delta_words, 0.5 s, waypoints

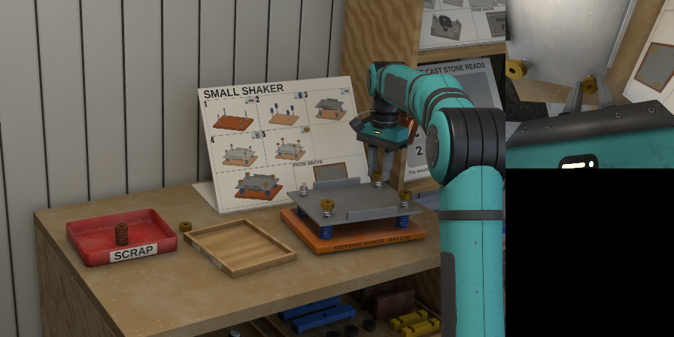R 317 658 1687, 0 100 0, -74 0 67, 27. Camera 762, 1 36 93, 100 -3 0

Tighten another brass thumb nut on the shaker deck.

R right 0 cw 56 close 26
